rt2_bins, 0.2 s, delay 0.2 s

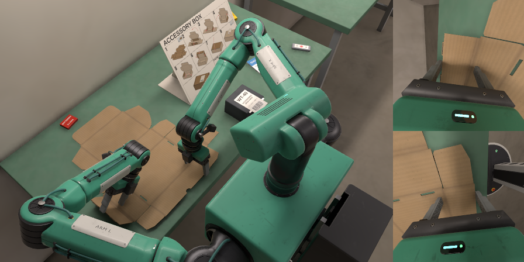R 390 -105 870, -12 -1 -99, -99 0 12, 82. L 502 202 893, 2 65 -76, 0 -76 -65, 80. Base. Camera -57 426 2017, 38 -46 -80, -77 -64 0

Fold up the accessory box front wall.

0 128 128 128 127 129 126 71 128 128 129 129 127 129 69 128 128 128
